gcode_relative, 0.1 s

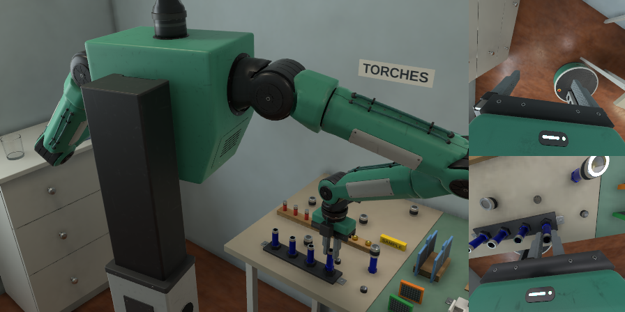R 229 -347 867, 0 1 -100, -27 -96 -1, 19. L 453 478 993, 0 0 -100, 0 -100 0, 110. Base. Camera -763 -580 1661, 79 42 -44, 45 -89 -4

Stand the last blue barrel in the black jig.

T1 G91 G1 X0.3 Y0.0 Z-1.4 A0.0 B0.0 C0.0 S12.9
